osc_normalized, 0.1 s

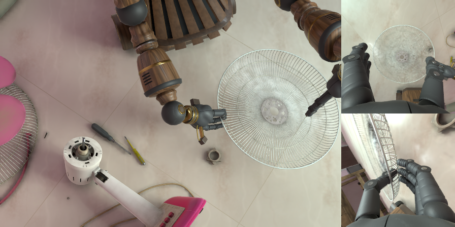R 461 -6 129, 10 72 -69, -12 -68 -73, 0, tips 0 -10 144, 23 7 147, 0 7 147, -23 8 146. L 608 257 383, 18 -4 -98, -2 -100 4, 126, tips 0 76 145, 23 -74 147, 0 -74 147, -23 -74 147. Camera 893 -391 1709, -30 14 -94, 36 93 2

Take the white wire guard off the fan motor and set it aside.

[-0.001, -0.012, -0.054, -0.022, -0.009, 0.003, 1.00, 0.000, 0.000, 0.000, 0.000, 0.000, 0.000, 0.000, 0.000, 0.000, 0.000, 0.000, 0.000, 0.000, 0.000, 0.000, 0.000, 0.000, 0.000, -1.00, 0.000, 0.000, 0.000, 0.000, 0.000, 0.000, 0.000, 0.000, 0.000, 0.000, 0.000, 0.000]
